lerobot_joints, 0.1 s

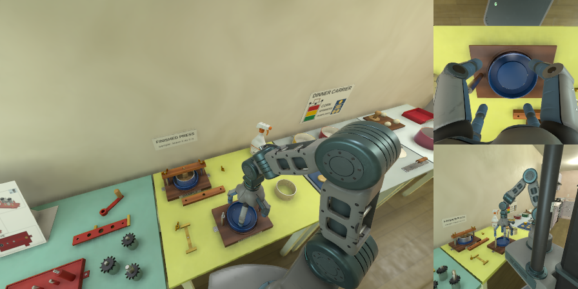R joints 47 -85 12 133 0 34 -30, 397 55 825, 0 0 -100, 37 93 0, 128, tips 0 -75 159, 73 0 159, 0 72 160, -74 0 160. Torso joints 542. Base. Camera 23 167 1521, 74 3 -68, 4 -100 0
{"j1.pos": 46.9, "j2.pos": -85.0, "j3.pos": 12.5, "j4.pos": 133.0, "j5.pos": 0.0, "j6.pos": 34.4, "j7.pos": -30.1, "grip.pos": 80, "thumb_x.pos": 0.0, "thumb_y.pos": -74.6, "thumb_z.pos": 158.9, "index_x.pos": 73.2, "index_y.pos": 0.0, "index_z.pos": 159.3, "middle_x.pos": 0.0, "middle_y.pos": 72.2, "middle_z.pos": 160.1, "ring_x.pos": -74.4, "ring_y.pos": 0.0, "ring_z.pos": 159.8, "t1.pos": 542.4, "forward.pos": 0.0, "left.pos": 0.0, "turn_left.pos": 0.0}

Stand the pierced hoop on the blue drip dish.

{"j1.pos": 50.0, "j2.pos": -79.5, "j3.pos": 8.7, "j4.pos": 129.4, "j5.pos": 0.0, "j6.pos": 41.9, "j7.pos": -38.8, "grip.pos": 82, "thumb_x.pos": 0.0, "thumb_y.pos": -75.5, "thumb_z.pos": 157.4, "index_x.pos": 75.1, "index_y.pos": 0.0, "index_z.pos": 157.5, "middle_x.pos": 0.0, "middle_y.pos": 75.4, "middle_z.pos": 157.7, "ring_x.pos": -77.2, "ring_y.pos": 0.0, "ring_z.pos": 157.8, "t1.pos": 542.4, "forward.pos": 0.0, "left.pos": 0.0, "turn_left.pos": 0.0}
